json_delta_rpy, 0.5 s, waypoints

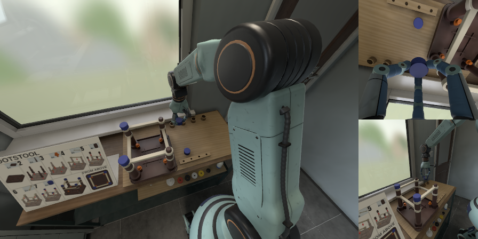R 477 56 227, -1 0 -100, 30 95 0, 33, tips 0 -25 145, 23 13 146, -19 11 146. Base. Camera 44 187 743, 63 -19 -75, -29 -96 0

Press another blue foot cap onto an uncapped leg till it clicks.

{"arm": {"position": {"x": 29.1, "y": 82.1, "z": 62.4}, "rotation": {"roll": -0.2, "pitch": 0.0, "yaw": 0.5}, "grip": 0.14, "thumb": {"thumb_x": 0.0, "thumb_y": 30.7, "thumb_z": -17.4}, "index": {"index_x": -38.9, "index_y": -22.4, "index_z": -29.3}, "middle": {"middle_x": 37.5, "middle_y": -21.6, "middle_z": -30.0}}, "base": {"forward": -0.4, "left": 0.5, "turn_left": 0.0}}
